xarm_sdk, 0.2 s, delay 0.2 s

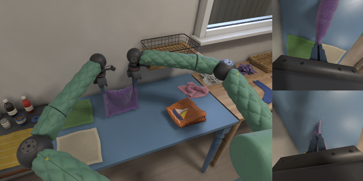R 866 61 1019, 3 0 -100, -100 0 -3, 6. L 866 268 1029, 3 0 -100, -100 0 -3, 4. Base. Camera 24 387 1714, 72 -29 -64, -38 -93 -1
right.set_servo_cartesian([865.6, 61.1, 1019.2, -178.1, 0.1, -90.1])
right.set_gripper_position(47)
left.set_servo_cartesian([866.2, 268.1, 1029.4, -178.0, 0.0, -89.9])
left.set_gripper_position(29)
base.move(0.0, 0.0, 0.0)

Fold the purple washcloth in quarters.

right.set_servo_cartesian([837.8, 60.8, 984.1, -176.0, 0.2, -90.1])
right.set_gripper_position(57)
left.set_servo_cartesian([837.7, 267.5, 993.1, -175.4, -0.1, -90.1])
left.set_gripper_position(14)
